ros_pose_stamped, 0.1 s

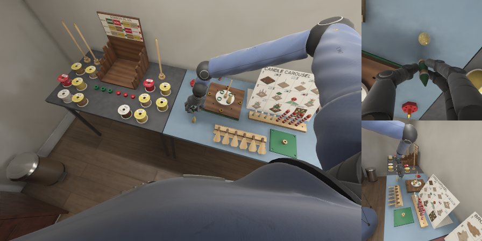R 672 -170 62, 14 3 -99, 7 100 4, 12, tips 0 -18 176, 15 17 178, -15 17 178. Base. Camera 123 -15 931, 48 -6 -88, -12 -99 0
pose: {position: {x: 0.6715, y: -0.1701, z: 0.0623}, orientation: {x: 0.036, y: 0.997, z: 0.020, w: 0.071}}
gripper: {position: 0.0122}
thumb: {thumb_x: 0.0000, thumb_y: -0.0178, thumb_z: 0.1764}
index: {index_x: 0.0152, index_y: 0.0166, index_z: 0.1782}
middle: {middle_x: -0.0152, middle_y: 0.0173, middle_z: 0.1776}
base: {forward: 0.0000, left: 0.0000, turn_left: 0.000}

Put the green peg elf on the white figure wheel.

pose: {position: {x: 0.6753, y: -0.1814, z: 0.0768}, orientation: {x: 0.062, y: 0.995, z: 0.018, w: 0.071}}
gripper: {position: 0.0000}
thumb: {thumb_x: 0.0000, thumb_y: -0.0100, thumb_z: 0.1737}
index: {index_x: 0.0152, index_y: 0.0098, index_z: 0.1761}
middle: {middle_x: -0.0152, middle_y: 0.0127, middle_z: 0.1761}
